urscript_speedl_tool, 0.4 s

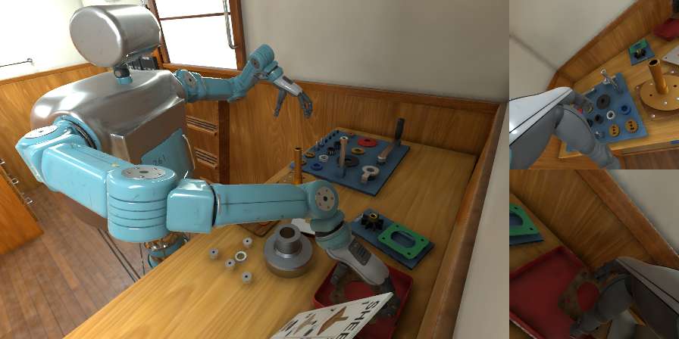R 162 501 304, -2 100 -2, 76 0 -65, 87, tips 15 -6 125, 24 96 126, 6 96 126. L 104 355 918, 0 100 0, -95 0 31, 96, tips 15 12 123, 21 -106 124, 4 -106 125. Base. Camera 1397, -5 54 84, 100 9 0

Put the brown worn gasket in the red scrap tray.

speedl(in_tool([0.002, -0.004, 0.071, 0.02, 0.04, 0.00]), a=5) # right
rq_move(64) # right
set_thumb([0.000, 0.000, 0.000]) # right
set_index([0.000, 0.000, 0.000]) # right
set_middle([0.000, 0.000, 0.000]) # right
speedl(in_tool([0.000, 0.000, 0.000, 0.00, 0.00, 0.00]), a=5) # left
rq_move(0) # left
set_thumb([0.000, 0.000, 0.000]) # left
set_index([0.000, 0.000, 0.000]) # left
set_middle([0.000, 0.000, 0.000]) # left
set_base([0.000, 0.000, 0.000])
